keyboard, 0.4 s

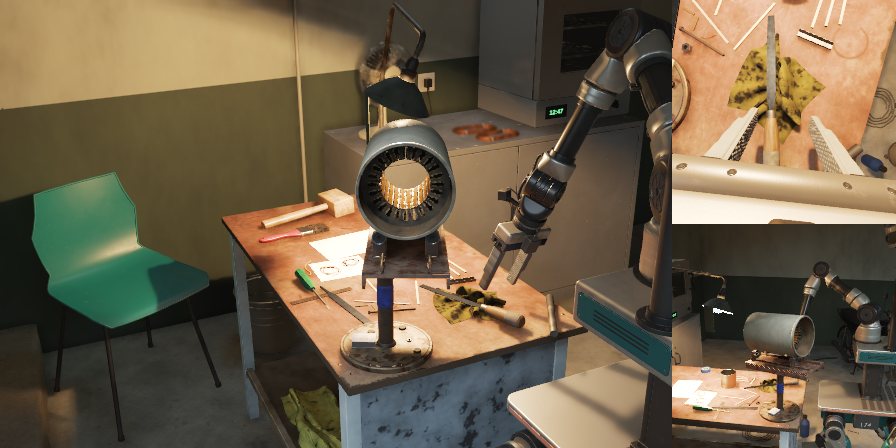R 352 785 1584, -28 93 25, 85 12 51, 78. Camera 868, -2 37 93, 100 4 0

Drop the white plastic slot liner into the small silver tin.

> a24 f3 w80 i2 e10 l2 z26
